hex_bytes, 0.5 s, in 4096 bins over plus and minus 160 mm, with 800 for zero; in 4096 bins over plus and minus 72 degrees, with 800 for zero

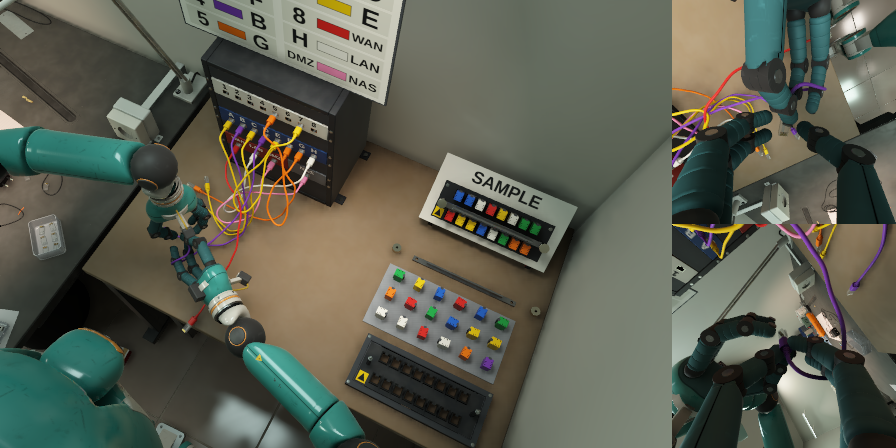R -262 1002 438, -57 5 82, -40 86 -32, 11, tips 0 -7 145, 12 12 143, -12 31 147. L -267 995 461, -2 100 0, -87 -1 -50, 26, tips 0 23 145, 12 -21 146, -12 -21 146. Base. Camera 1171, 3 90 43, 100 -3 0

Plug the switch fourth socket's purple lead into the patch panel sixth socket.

800800800800800800FFF8008008008008008008008008007AC84A6487FD8027BAC158008008008007FA80D800800800800800800
